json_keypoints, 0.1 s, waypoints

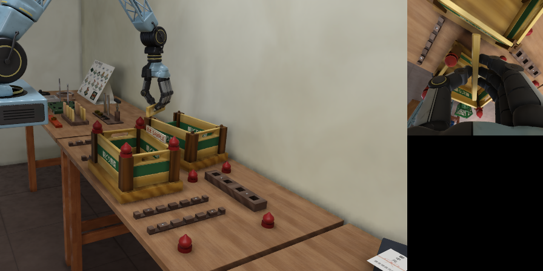R 667 103 285, 5 -9 -99, 58 -81 10, 7, tips 0 -16 175, 30 13 178, 0 14 178, -30 15 177. Base. Camera -96 -1284 648, 57 77 -30, 82 -57 7
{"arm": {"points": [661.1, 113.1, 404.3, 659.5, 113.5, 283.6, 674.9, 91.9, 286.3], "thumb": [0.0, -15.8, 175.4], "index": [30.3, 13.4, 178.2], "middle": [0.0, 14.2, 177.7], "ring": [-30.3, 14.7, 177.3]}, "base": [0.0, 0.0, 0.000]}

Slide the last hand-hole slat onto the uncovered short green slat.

{"arm": {"points": [723.1, 199.5, 395.2, 724.3, 197.2, 274.8, 732.7, 179.2, 276.9], "thumb": [0.0, 7.6, 164.0], "index": [30.3, -0.2, 172.5], "middle": [0.0, 1.6, 172.8], "ring": [-30.3, 2.1, 171.8]}, "base": [-0.1, 0.0, 0.001]}
